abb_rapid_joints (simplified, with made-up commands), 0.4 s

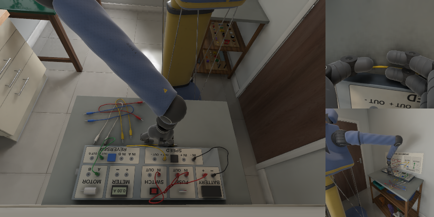R joints 84 46 -121 95 -62 -11 62, 698 -400 11, -3 -12 -99, 22 97 -13, 20, tips 0 -22 158, 15 20 160, -15 21 160. Torso joints 871. Base. Camera 961 -482 793, -49 17 -86, 21 97 8
MoveAbsJ [84.4,46.1,-121.3,95.2,-61.7,-10.6,62.0], v10, fine, tool0;
g_MoveTo 20.0;
Set_thumb [0.0,-22.1,158.5];
Set_index [15.2,20.3,159.9];
Set_middle [-15.2,20.6,160.3];
Set_torso [870.9];
Set_base [0.0,0.0,0.0];

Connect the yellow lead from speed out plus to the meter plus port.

MoveAbsJ [83.9,46.0,-121.1,94.9,-61.5,-10.7,61.7], v10, fine, tool0;
g_MoveTo 20.2;
Set_thumb [0.0,-22.2,158.5];
Set_index [15.2,20.6,160.1];
Set_middle [-15.2,21.0,160.2];
